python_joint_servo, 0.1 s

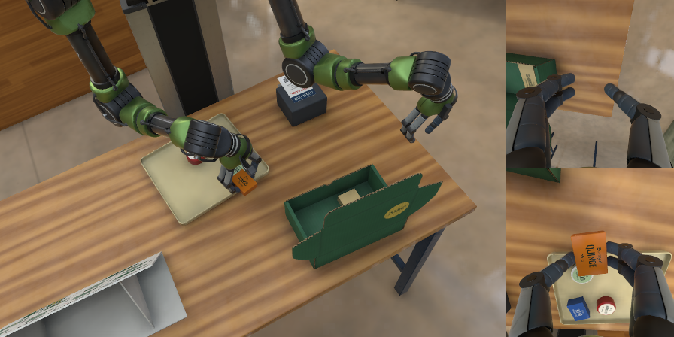R joints -32 -4 117 36 -96 110, 372 31 92, 11 1 -99, 33 -94 3, 40, tips 0 -27 145, 12 29 147, -12 31 146. L joints 34 13 107 -26 -102 -130, 441 499 142, 1 -17 -99, -7 98 -17, 42, tips 0 31 146, 12 -29 147, -12 -29 147. Torso joints 633. Base. Camera 1009 -48 1141, -53 9 -84, 32 94 -10
right.servo_j([-0.562, -0.070, 2.039, 0.631, -1.672, 1.914])
right.gripper.move(0.040)
right.move_thumb(0.000, -0.027, 0.145)
right.move_index(0.012, 0.029, 0.147)
right.move_middle(-0.012, 0.031, 0.146)
left.servo_j([0.597, 0.229, 1.860, -0.462, -1.783, -2.267])
left.gripper.move(0.042)
left.move_thumb(0.000, 0.031, 0.146)
left.move_index(0.012, -0.029, 0.147)
left.move_middle(-0.012, -0.029, 0.147)
torso.move(0.633)
base.move(0.000, 0.000, 0.000)

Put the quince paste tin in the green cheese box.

right.servo_j([-0.641, 0.140, 1.846, 0.562, -1.581, 2.065])
right.gripper.move(0.026)
right.move_thumb(0.000, -0.016, 0.142)
right.move_index(0.012, 0.015, 0.143)
right.move_middle(-0.012, 0.025, 0.145)
left.servo_j([0.598, 0.227, 1.862, -0.460, -1.783, -2.268])
left.move_index(0.012, -0.029, 0.146)
